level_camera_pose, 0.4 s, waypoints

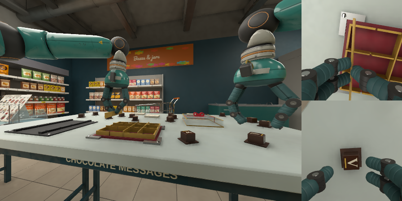R 270 48 258, 0 100 1, -56 -1 83, 44, tips 0 -34 146, 12 27 147, -12 27 147. L -134 37 379, -7 100 1, 99 7 -10, 0, tips 0 6 143, 12 -7 145, -12 -7 145. Base. Head 20 0. Camera 110, 0 0 100, 100 0 0
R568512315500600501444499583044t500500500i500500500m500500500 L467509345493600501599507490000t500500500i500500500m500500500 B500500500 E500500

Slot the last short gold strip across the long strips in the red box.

R568513315500600502444499583033t500508499i500495499m500495499 L473516341493600501597507479000t500480488i500517492m500517491
